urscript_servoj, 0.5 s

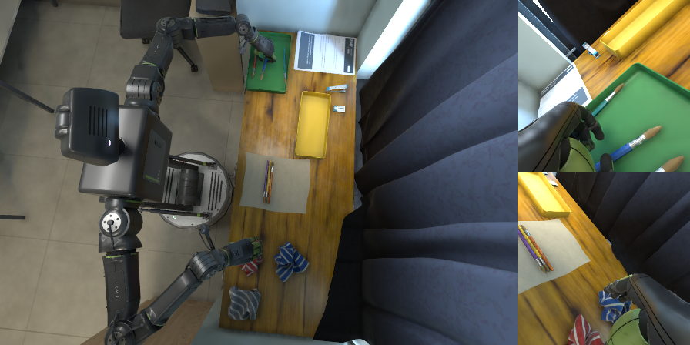R joints 93 80 -84 130 -103 64 -147, 410 -268 952, -1 0 -100, 94 34 -1, 96, tips 15 -12 123, 21 106 124, 4 106 125, -13 107 122, -28 104 102. L joints -1 75 -2 74 95 -49 -30, 436 590 791, 1 0 -100, -99 14 -1, 10, tips 17 -29 106, 18 -65 108, 6 -43 74, -10 -40 66, -22 -40 59. Torso joints 352. Base. Camera 467 -190 1922, -2 20 -98, 100 8 0
servoj([1.6175, 1.3959, -1.4726, 2.2605, -1.8056, 1.1254, -2.5620]) # right
rq_move(0) # right
set_thumb([0.015, -0.012, 0.123]) # right
set_index([0.021, 0.106, 0.124]) # right
set_middle([0.004, 0.106, 0.125]) # right
set_ring([-0.013, 0.107, 0.122]) # right
set_little([-0.028, 0.104, 0.102]) # right
servoj([-0.0262, 1.3116, -0.0307, 1.2954, 1.6517, -0.8580, -0.5318]) # left
rq_move(229) # left
set_thumb([0.017, -0.029, 0.106]) # left
set_index([0.018, -0.065, 0.108]) # left
set_middle([0.006, -0.043, 0.074]) # left
set_ring([-0.010, -0.040, 0.066]) # left
set_little([-0.022, -0.040, 0.059]) # left
set_torso([0.352])
set_base([0.000, 0.000, 0.0000])

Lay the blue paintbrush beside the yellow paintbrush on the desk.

servoj([0.0516, 1.2684, -0.0647, 1.2085, 1.6438, -0.8873, -0.6114]) # left
rq_move(227) # left
set_thumb([0.017, -0.029, 0.107]) # left
set_ring([-0.010, -0.040, 0.065]) # left
set_little([-0.021, -0.040, 0.058]) # left
